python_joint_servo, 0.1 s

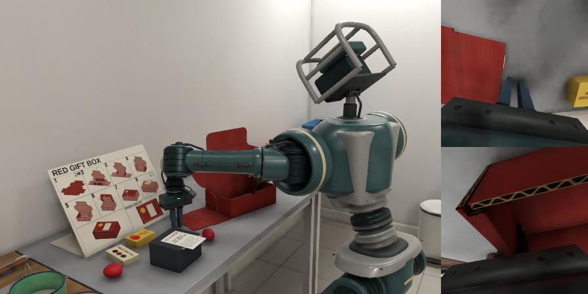R joints 84 34 -102 100 57 -68 77, 532 -129 803, 42 -1 -91, 3 100 0, 9. L joints 93 47 -114 82 95 -69 29, 517 304 792, 0 1 -100, 8 100 1, 13. Torso joints 325. Base. Camera -602 1022 1390, 75 -62 -23, -64 -76 -2
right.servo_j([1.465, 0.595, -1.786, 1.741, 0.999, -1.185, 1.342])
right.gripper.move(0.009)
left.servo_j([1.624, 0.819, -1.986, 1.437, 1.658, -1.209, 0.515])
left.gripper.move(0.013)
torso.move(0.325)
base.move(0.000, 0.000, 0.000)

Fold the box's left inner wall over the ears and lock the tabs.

right.servo_j([1.442, 0.589, -1.800, 1.718, 0.972, -1.158, 1.345])
right.gripper.move(0.000)
left.servo_j([1.610, 0.806, -1.987, 1.417, 1.659, -1.201, 0.510])
left.gripper.move(0.014)
torso.move(0.324)
